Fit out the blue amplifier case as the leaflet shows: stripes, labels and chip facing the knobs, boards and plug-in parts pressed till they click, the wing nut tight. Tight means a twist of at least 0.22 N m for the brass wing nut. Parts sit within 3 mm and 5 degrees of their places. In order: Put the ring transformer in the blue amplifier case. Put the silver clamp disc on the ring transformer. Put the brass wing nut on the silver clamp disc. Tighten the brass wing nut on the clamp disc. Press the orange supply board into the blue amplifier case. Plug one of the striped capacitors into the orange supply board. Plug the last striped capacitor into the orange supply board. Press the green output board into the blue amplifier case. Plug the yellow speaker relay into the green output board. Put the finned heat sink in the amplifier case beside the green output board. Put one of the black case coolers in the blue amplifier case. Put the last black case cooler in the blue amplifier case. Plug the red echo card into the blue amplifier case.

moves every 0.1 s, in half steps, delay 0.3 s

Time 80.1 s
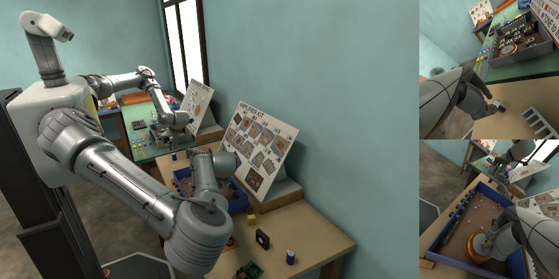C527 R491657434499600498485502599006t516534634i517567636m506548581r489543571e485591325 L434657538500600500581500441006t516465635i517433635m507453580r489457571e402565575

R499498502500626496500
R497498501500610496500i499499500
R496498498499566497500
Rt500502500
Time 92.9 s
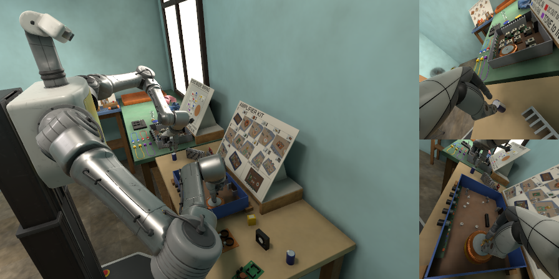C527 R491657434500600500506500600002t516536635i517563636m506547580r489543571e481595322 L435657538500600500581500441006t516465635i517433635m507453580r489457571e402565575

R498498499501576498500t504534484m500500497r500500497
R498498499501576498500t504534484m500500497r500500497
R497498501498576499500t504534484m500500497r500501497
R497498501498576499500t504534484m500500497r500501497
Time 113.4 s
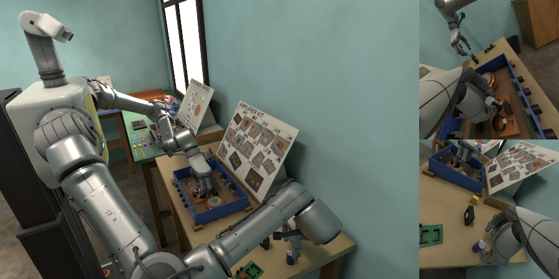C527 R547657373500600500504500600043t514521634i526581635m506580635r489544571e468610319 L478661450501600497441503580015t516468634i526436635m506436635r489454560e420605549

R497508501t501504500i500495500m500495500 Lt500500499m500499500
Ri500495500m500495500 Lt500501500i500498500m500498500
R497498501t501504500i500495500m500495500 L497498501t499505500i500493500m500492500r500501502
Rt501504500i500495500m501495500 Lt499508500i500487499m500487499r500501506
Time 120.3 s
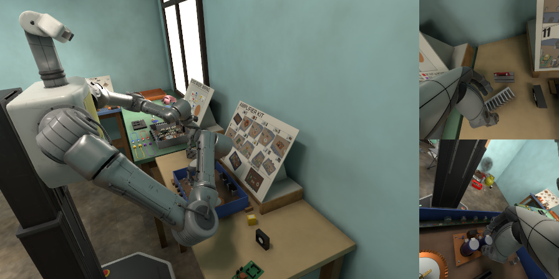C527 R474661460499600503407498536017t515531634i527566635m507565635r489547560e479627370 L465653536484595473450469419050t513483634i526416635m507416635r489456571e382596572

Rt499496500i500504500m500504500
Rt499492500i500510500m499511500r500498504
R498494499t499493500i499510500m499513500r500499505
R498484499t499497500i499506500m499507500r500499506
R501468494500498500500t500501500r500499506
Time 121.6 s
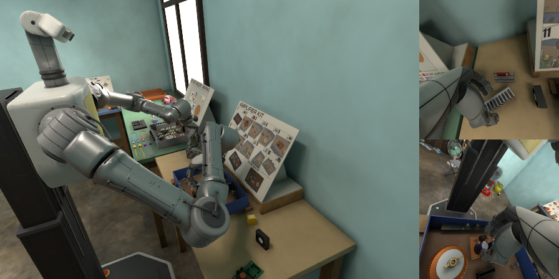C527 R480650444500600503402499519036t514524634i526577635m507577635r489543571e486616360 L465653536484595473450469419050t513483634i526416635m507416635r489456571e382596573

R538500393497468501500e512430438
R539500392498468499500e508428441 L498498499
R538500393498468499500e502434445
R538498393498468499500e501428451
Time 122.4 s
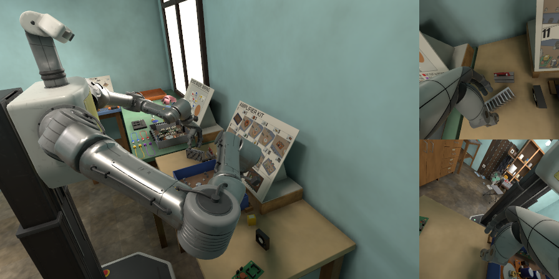C527 R496649400499600502404500473036t514524634i526577635m507577635r489543571e492585331 L465653536484595473450469419050t513483634i526416635m507416635r489456571e382596573

R537498395498468499500e481462463
R535504399496468498500e484456469
R532520408496472498500
R525538430498478499500
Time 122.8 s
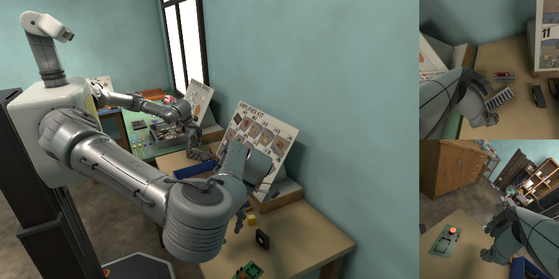C527 R504649378499600502413500451036t514524634i526577635m507577635r489543571e488574321 L465653536484595473450469419050t513483634i526416635m507416635r489456571e382596573

R511560461498488499500
R503558486
R499534497
R498510499499500497500
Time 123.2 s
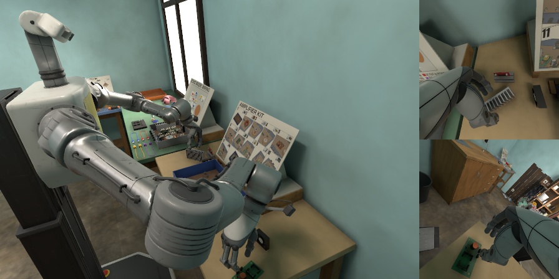C527 R510655361498600501423499437036t514524634i526577635m507577635r489543571e485569315 L465653536484595473450469419050t513483634i526416635m507416635r489456571e382596572

R496500500
hold
R498504499t500501500i500498500m500498500
R498520499t500503500i500495500m500496500
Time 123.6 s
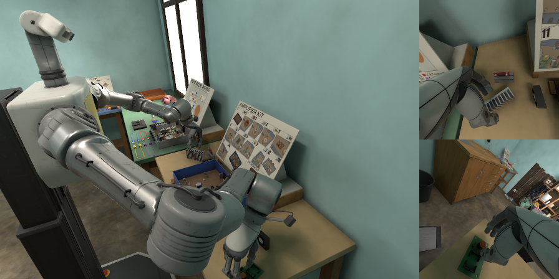C527 R510662360499600500423500436036t514524634i526577635m507577635r489543571e484573316 L465653536484595473450469419050t513483634i526416635m507416635r489456571e382596573

R496530498m500496500
R496526500t500503500i500495500m500496500
R497514501t500503500i500495500m500496500
Ri500495500m500496500
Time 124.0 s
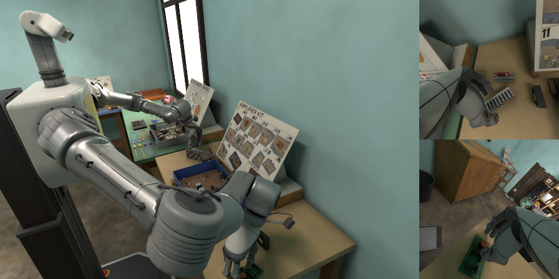C527 R510665360499600500423499436032t515526634i526574635m507575635r489543571e484574316 L465653536484595473450469419050t513483634i526416635m507416635r489456571e382596572

R498500499t500503500i500495500m500496500
Ri500495500m500496500
Rt500503500i500495500m500496500
Rt501503500i500495500m500496500
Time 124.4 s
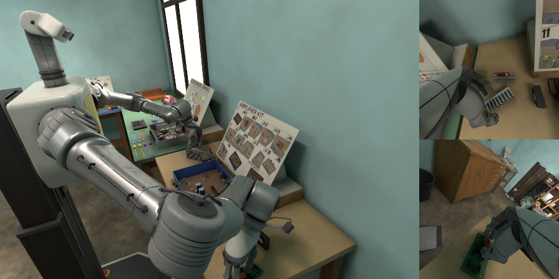C527 R510668360500600500423500436023t515529634i526568635m507570635r489543571e484577317 L465653536484595473450469419050t513483634i526416635m507416635r489456571e382596572

Rt501504500i500495500m500496500
Rt501504500i500495500m500496500
Rt500501500i500498500m500496500
Rt500498500i500500499m500495500
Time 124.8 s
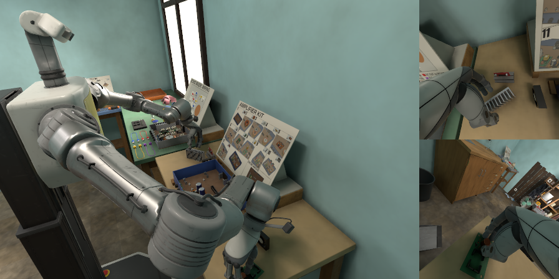C527 R510668360500600500423500436015t516532634i526562636m507565635r489543571e484576317 L465653536484595473450469419050t513483634i526416635m507416635r489456571e382596572

Rt500504499i499496499m500499499
Rt501513497i498493498m500497498r500501498
R497494501t502519495i498491497m500495497r500500497
R497484501t502517495r500500497
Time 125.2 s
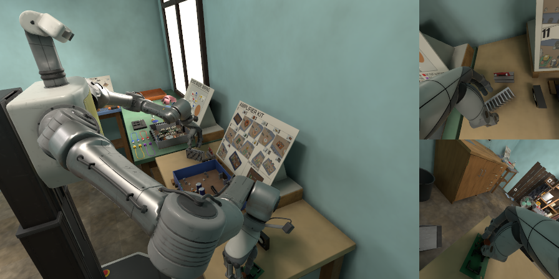C527 R510668360500600500423500436012t515531634i526560635m507561636r489543571e484576317 L465653536484595473450469419050t513483634i526416635m507416635r489456571e382596572

R498466499t501516495i498490497m499493497r500500497
R498438499t501516495r500500497
R496418507t501517495i498490496r500500497
R490414524t502519494i497489495m500492496r500501497
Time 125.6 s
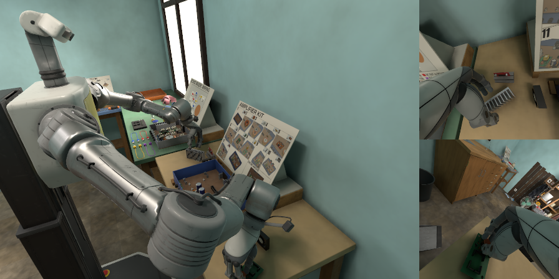C527 R509666360500600500423500436009t516535634i526559636m507561635r489543568e484576317 L465653536484595473450469419050t513483634i526416635m507416635r489456571e382596572

R479430548500504500500t502521493i497489495m500491496r500501497
R469460576500506500500t502522492m500490495r500501497e529496535
R461484597500508500500t502522492r500501497
R458496607499508502500t502522492i497489495e545512564
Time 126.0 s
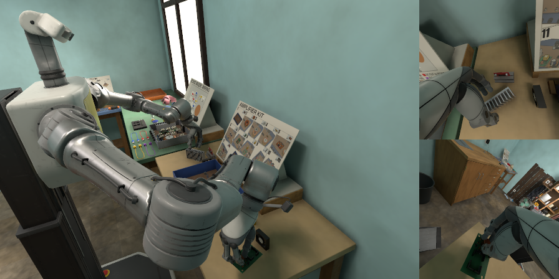C527 R508650363500600500423500436008t516535634i526558635m507561635r489544564e484568315 L465653536484595474450469419050t513483634i526416635m507416635r489456571e382596572

R456498606501508503500t502522492r500501499e544514571
R456498606502508501500t502522492r500501499e541520573
R455498603502508501500t502522492
R457498604502508501500t502522492
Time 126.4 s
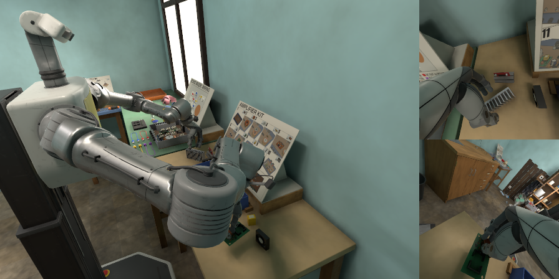C527 R501647383500600500420500440008t516535634i526558635m507561635r489545561e491568323 L465653536484595474450469419050t513483634i526416635m507416635r489456571e382596573

R457498604502508501500t502522492
R456500606500508500500t502522492
R456500606500510500500t502522492
R457498604502510501500t502522492
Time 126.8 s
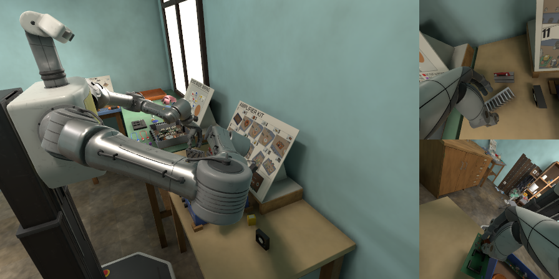C527 R492647405500600500416500445008t516535634i526558635m507561635r489546560e499573339 L465653536484595474450469419050t513483634i526416635m507416635r489456571e382596573

R458498602503508499500t502521492
R456498601503508499500t502521492e509518595
R458498602502508501500t502521492e504518597
R458498602502508501500t502521493e499516597
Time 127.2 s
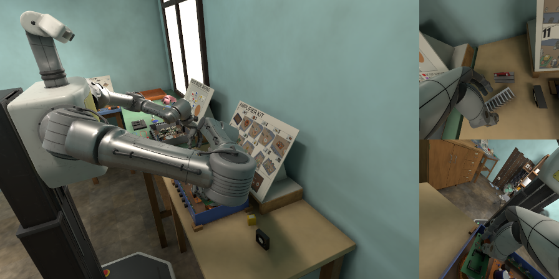C527 R483647428500600499413500451008t516535634i526558635m507561635r489546560e503580357 L465653536484595474450469419050t513483634i526416635m507416635r489456571e382596573

R457500604503508499500t502521493
R456500601503508499500t502522493
R459504596503508499500t502522493
R465522583503506499500t502522492
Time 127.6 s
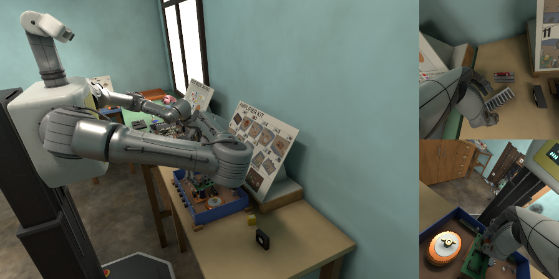C527 R475647450500600499410500456008t516535634i526558635m507561635r489546560e505584378 L465653536484595473450469419050t513483634i526416635m507416635r489456571e382596573

R474542563503506499500t502522492
R486560531t502522492
R496560507t502522492
R500536496t502522492
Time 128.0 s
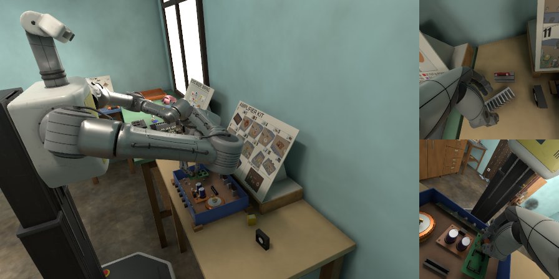C527 R467650469500600499408500460008t516535634i526558635m507561635r489546560e501588397 L465653536484595473450469419050t513483634i526416635m507416635r489456571e382596573

R500510496t502522492
Rt502521492
Rt502521492
R499500497502500501500t502521492
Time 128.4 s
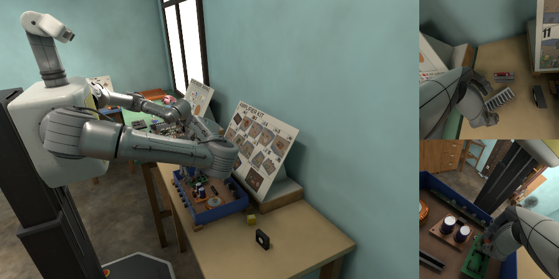C527 R466660472500600499408500461008t516535634i526558635m507561635r489546560e498594402 L465653536484595473450469419050t513483634i526416635m507416635r489456571e382596573

R500502496502502501500t502521492
R501506494501504503500t502521493
R501514494t502521493e498502499
R500518496t502521493
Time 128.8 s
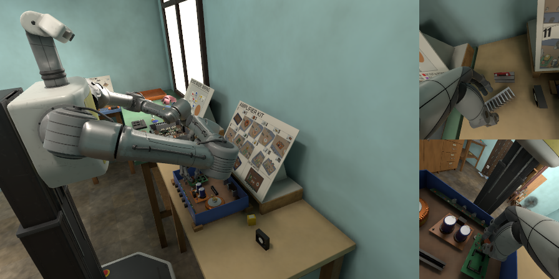C527 R466660472500600500408500461008t516535634i526558635m507561635r489546560e498594401 L465653536484595473450469419050t513483634i526416635m507416635r489456571e382596573

R498514499t502522493
R498510499t502522493
R499510497t502522492
R499510497t502521492i497488495
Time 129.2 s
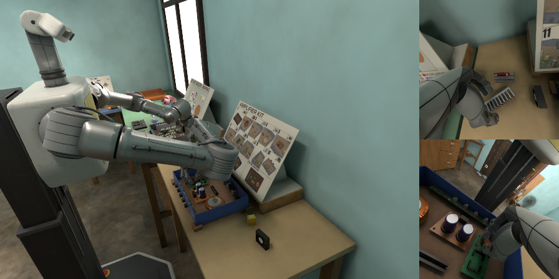C527 R466663471499600500407499463008t516535634i526558635m507561635r489546560e497595400 L465653536484595473450469419050t513483634i526416635m507416635r489456571e382596572

R499510497t502521492
Rt502521493
Rt502521493i496489496
Rt502521493
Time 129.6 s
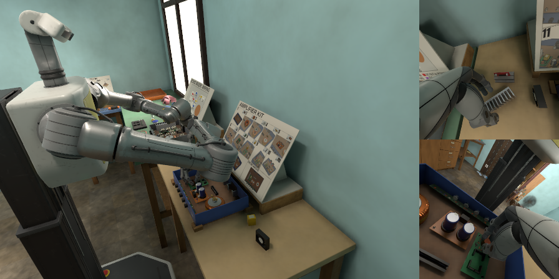C527 R466664471499600500407499463007t516535634i527557635m507561635r489546560e497596400 L465653536484595473450469419050t513483634i526416635m507416635r489456571e382596572

R498508499t501513496i498493497m499494497
R498502499t500502499i500498499m500499499
R498498499t500499500i501500500m500501500
Ri500501500
Rt500499500m500501500
Ri500501499m500501500
Rt499496500i500504500m500504500
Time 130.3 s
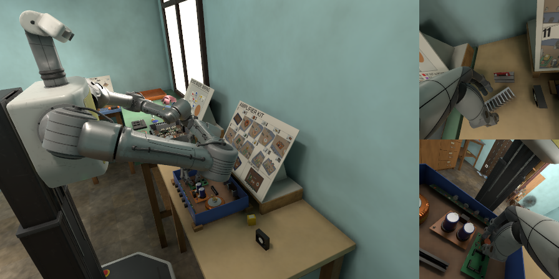C527 R466664471499600500407499463010t516534634i527559635m507562635r489546560e497596401 L465653536484595473450469419050t513483634i526416635m507416635r489456571e382596572

Rt499493500i500511500m500509500r500498504
R499496497t499494500i499514499m500507500r500497507
R499490497t499495501i498508500r500497507
R499480497t499495501r500499506
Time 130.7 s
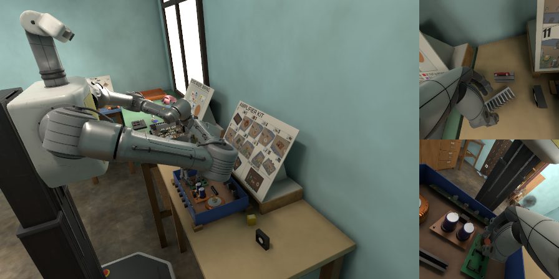C527 R466664472499600500407499463014t516532634i528561635m507564635r489546560e497596401 L465653536484595473450469419050t513483634i526416635m507416635r489456571e382596573

R499464497t500500501i499499501r500500505
R499448497t500502500
R499436497t501504500
R499442497
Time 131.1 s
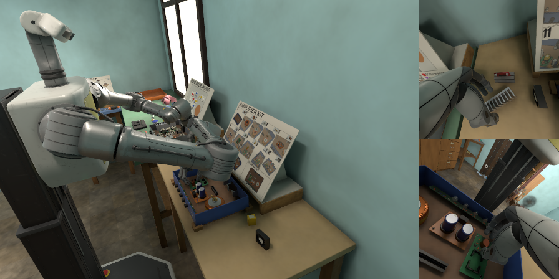C527 R466662472499600500407499463029t515526634i526573635m507571635r489543568e497595400 L465653536484595473450469419050t513483634i526416635m507416635r489456571e382596573

R499466497
hold
hold
hold
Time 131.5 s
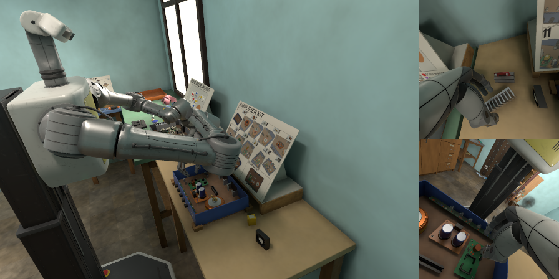C527 R466650471499600501407500463026t515529634i526572635m507571635r489543571e500589399 L465653536484595473450469419050t513483634i526416635m507416635r489456571e382596573

hold
Rt500499500i500501500
Rt499493501i499509502m499494496
Rt497480502i497524503m498481480
Rt495468500i494532500m499477462
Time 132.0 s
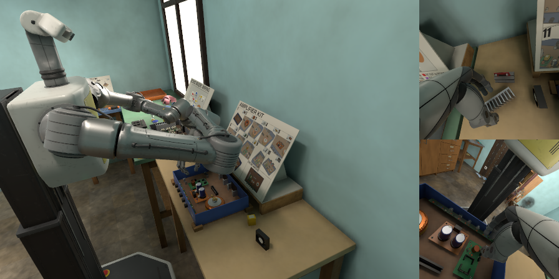C527 R466649471499600500407499463025t515530634i526572635m507571635r489543571e500589400 L465653536484595473450469419050t513483634i526416635m507416635r489456571e382596572

Rt495469498i494529497m500485458
Rt497479497i494517496m501496469
Rm501500485
Rm501499494
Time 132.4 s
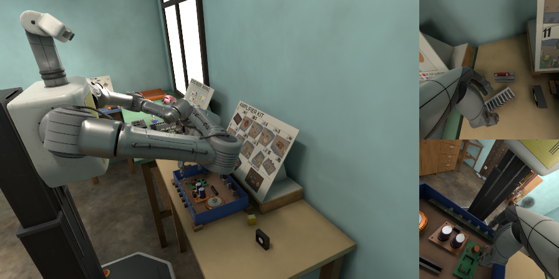C527 R466649471499600500407499463053t511505636i521600638m506549604r489543571e500589400 L465653536484595473450469419050t513483634i526416635m507416635r489456571e382596572

Rm500499497
R512498486500510500500t500502501i499494501
R540498458500538500500t501506501i500490501
R566498431500560500500t502509501i500488501e520496380
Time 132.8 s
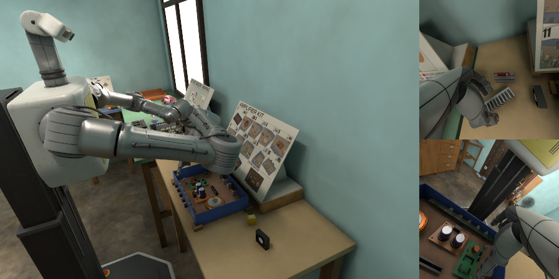C527 R466649471499600500407499463073t509490633i517612634m507547582r489543571e500589400 L465653536484595473450469419050t513483634i526416635m507416635r489456571e382596572

R578498419502570501500t502510500i500490500e514492361
R578498419502570501500t501507500i500490500
R577498421499570502500i500490500
R577500423499570502500t501502499i500489500
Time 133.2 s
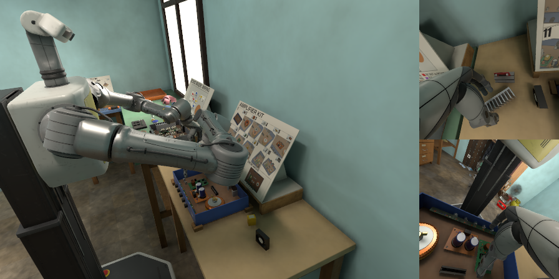C527 R476649462499600500400499492060t510496634i516600636m506547580r489543571e503588385 L465653536484595473450469419050t513483634i526416635m507416635r489456571e382596572

R577500423500570500500t501506500i500489500
R576500420502570501500t502509500i500496500
R576500420502570501500t502510500i500496500e467476395
R577500423500570500500t502509500
